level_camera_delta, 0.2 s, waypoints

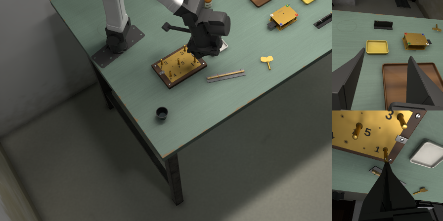R 14 1297 845, 22 97 -8, 36 -1 93, 1. L 356 1237 1209, 38 34 -86, -92 3 -39, 75. Camera 1352, -6 89 45, 100 7 0

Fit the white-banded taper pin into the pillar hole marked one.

R500500500500500500499
